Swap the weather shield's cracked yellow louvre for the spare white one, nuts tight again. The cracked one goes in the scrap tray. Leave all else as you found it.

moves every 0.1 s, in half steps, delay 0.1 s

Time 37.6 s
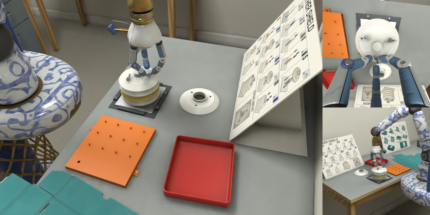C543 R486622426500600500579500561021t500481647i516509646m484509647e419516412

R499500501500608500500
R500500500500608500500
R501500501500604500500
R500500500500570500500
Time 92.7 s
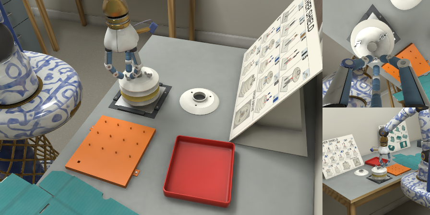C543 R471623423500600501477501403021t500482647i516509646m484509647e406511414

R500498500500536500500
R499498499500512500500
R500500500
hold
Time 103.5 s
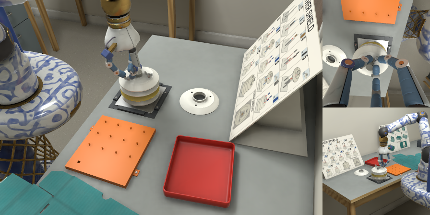C543 R471623424500600500440500580018t500482646i514506645m485508646e417537367

R500500500501620499500
R500500500501620499500i501501500
R499498501501620499500i500499500
R499498501503620500500
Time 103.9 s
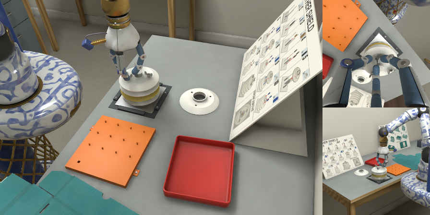C543 R471623424500600500525500597022t500481646i517510647m484509647e412526379

R500500500503620500500e487464561
R500500500500620500500
R500498500500620500500
R500498500501620499500e490478555
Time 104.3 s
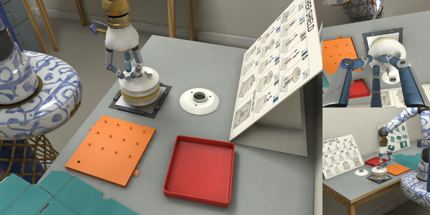C543 R471623424500600500591500541021t500481646i516509647m484509647e409517393

R499500499501620499500
R499500499501620499500
R500498503500620500500
R499498501500620500500e497494528
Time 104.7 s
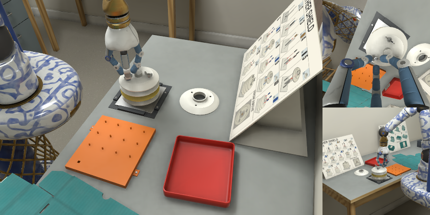C543 R471623424500600500589500455021t500481646i516509647m484509647e407513404

R500500500501618499500
R499500499501620499500
R500500500500620500500
R500500500500620500500
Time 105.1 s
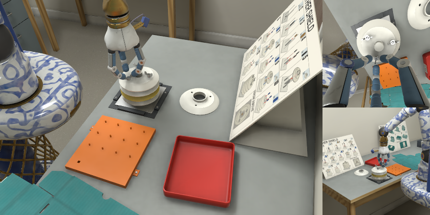C543 R471623424500600500521500402021t500481646i516509647m484509647e407512410

R500500500499620499500
R499498501499612499500
R499498501501576499500
R500500500501538499500
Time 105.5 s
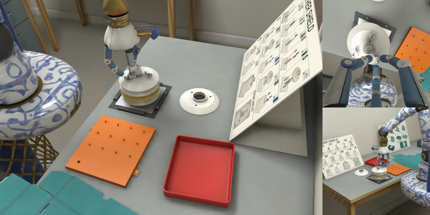C543 R471622424500600500442500419021t500481646i516509647m484509647e406511414

hold
hold
hold
R500508500499476501500
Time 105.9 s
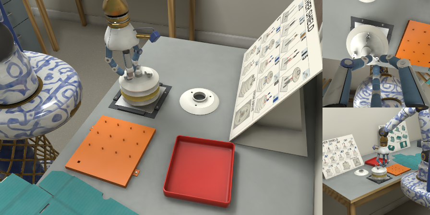C543 R471623424500600500434500425021t500481646i516509647m484509647e406511415

R500518500499458501500t500502500i497499500m503499500e514506480
R501516499500466500500t500505500i495498500m505497500
R500508500i495497500
R500502500500496500500i495497500m501500500
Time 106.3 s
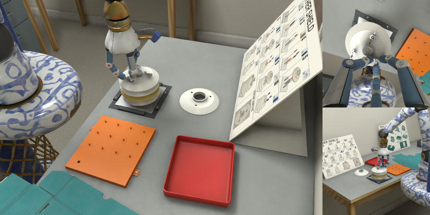C543 R471625424500600500452500412015t500484646i513508647m487507647e408512412

R500500500500490500500t500498500i495497499
R499500499500450500500i495497499
R499500499500406500500t500503499i496498498m506497498
R499500499499386501500t500507498i493496496m510496496
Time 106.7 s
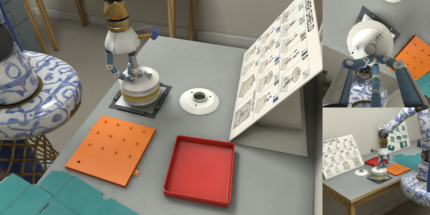C543 R471625424500600500475500403013t500484646i510506647m486506647e408512412

R500500497499382501500e503506475
R501500499500382500500
R501500499501382501500t500502499
R501502499499382501500i496498498e507510462
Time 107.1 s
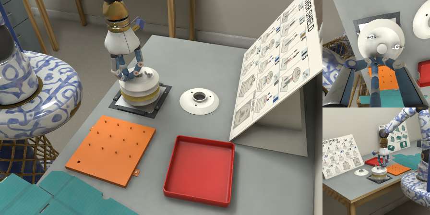C543 R471625424501600500558500419005t500489645i508504645m488502646e408513407

R501502499499382501500t500503499i494496497m509499496
R501502499500382503500t500504498i493496496m510499495
R501502499500382503500t500505498i492496496m511498495e510522445
R501502499500382500500i491495495m512498494
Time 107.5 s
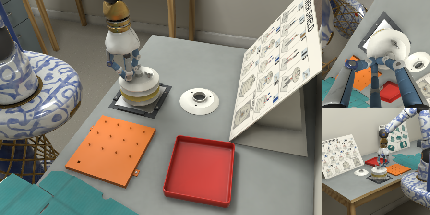C543 R471625424500600500600500493003t500491645i507504645m489501645e409515399

R501502499500382500500m512499495e513530436
R500502500499382501500
R503502500499382501500
R503502500499382501500e520546438
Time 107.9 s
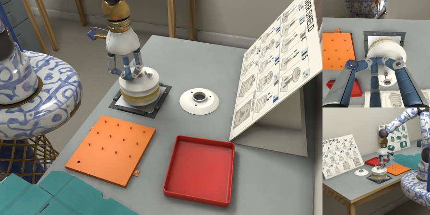C543 R471625424500600500569500572002t500492644i508504645m490500645e412521386

R501502501499382501500
R503504500497382500500
R501504501497382500500e523554446
R501504501499382501500
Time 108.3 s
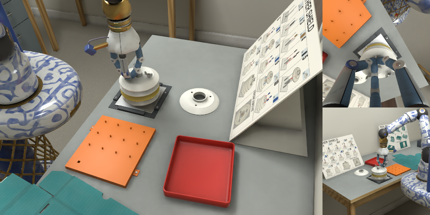C543 R471625424500600500489500599002t500492644i508504645m490500645e415530374

R503504500500382500500
R501504501499382499500
R501504501499382499500e521556465
R501504501499380501500
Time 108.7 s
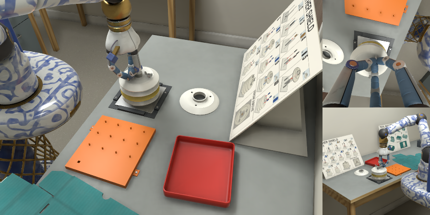C543 R471625424500600500417500556001t500492644i507505645m491501645e419542365

R501504501499390501500m509498495
R501502501500430500500t500499500i496496497m506501497
R501502501500474500500t500494502i503501500m498505500
R501500501t500490502i508504501m493508501
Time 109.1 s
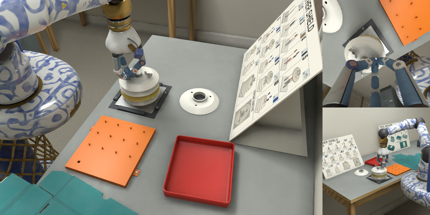C543 R471625424500600500400500495002t500492644i507505645m491501645e423551360

R500496500t500491502i509504502m493508502
R499492499
R500488500m498502501
R501490501i501500500
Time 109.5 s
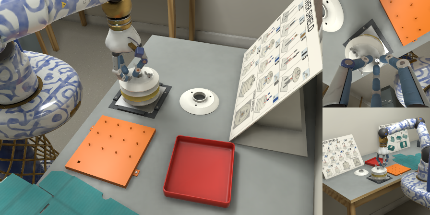C543 R471624424500600500400500495020t500482646i516509647m485509646e423551360

R500492500
hold
hold
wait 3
R499486501
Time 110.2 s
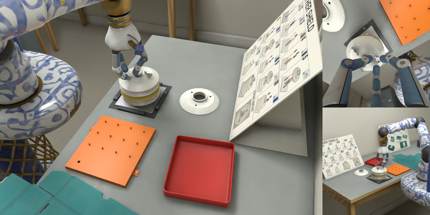C543 R472622424500600500400500495021t500482647i516509647m484510647e422550360

R499474501e494496500
R500480500e497500500
hold
hold
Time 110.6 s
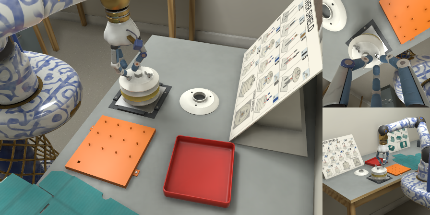C543 R471619424500600500400500495021t500482647i516509647m484510647e422550360

hold
Rt500499500m499500500
Rt500491503i508505503m492504503
Rt500470506i526515506m474514506
Rt500453504i543525503m457525503
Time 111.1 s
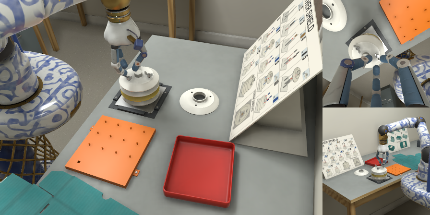C543 R471619424500600500400500495025t500479647i518510647m482510647e422550360

Rt500453498i545526497m455526497
Rt500465494i531518494m469518494
hold
hold
